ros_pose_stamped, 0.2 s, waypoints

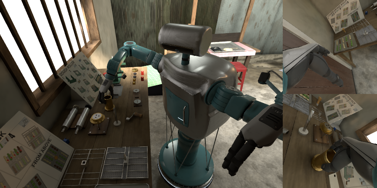R 478 -289 75, 0 -1 -100, 93 38 0, 44, tips 15 16 124, 21 76 125, 4 74 125. L 328 440 306, 0 0 -100, -100 0 0, 96, tips 15 12 123, 21 -106 124, 4 -106 125. Base. Camera 631 523 642, -36 -74 -56, -88 47 -6
right_pose: {position: {x: 0.4781, y: -0.2889, z: 0.0745}, orientation: {x: 0.558, y: 0.830, z: -0.004, w: 0.002}}
right_gripper: {position: 0.0440}
right_thumb: {thumb_x: 0.0150, thumb_y: 0.0159, thumb_z: 0.1244}
right_index: {index_x: 0.0210, index_y: 0.0756, index_z: 0.1253}
right_middle: {middle_x: 0.0040, middle_y: 0.0743, middle_z: 0.1254}
left_pose: {position: {x: 0.3276, y: 0.4404, z: 0.3060}, orientation: {x: -0.707, y: 0.707, z: 0.000, w: 0.000}}
left_gripper: {position: 0.0960}
left_thumb: {thumb_x: 0.0151, thumb_y: 0.0120, thumb_z: 0.1231}
left_index: {index_x: 0.0212, index_y: -0.1056, index_z: 0.1242}
left_middle: {middle_x: 0.0041, middle_y: -0.1062, middle_z: 0.1253}
base: {forward: 0.0000, left: 0.0000, turn_left: 0.000}

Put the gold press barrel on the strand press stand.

right_pose: {position: {x: 0.4781, y: -0.2889, z: 0.0742}, orientation: {x: 0.558, y: 0.830, z: -0.004, w: 0.002}}
right_gripper: {position: 0.0275}
right_thumb: {thumb_x: 0.0171, thumb_y: 0.0412, thumb_z: 0.1191}
right_index: {index_x: 0.0201, index_y: 0.0572, index_z: 0.1218}
right_middle: {middle_x: 0.0044, middle_y: 0.0634, middle_z: 0.1222}
left_pose: {position: {x: 0.3276, y: 0.4404, z: 0.3059}, orientation: {x: -0.707, y: 0.707, z: 0.000, w: 0.000}}
base: {forward: -0.0001, left: -0.0001, turn_left: 0.000}
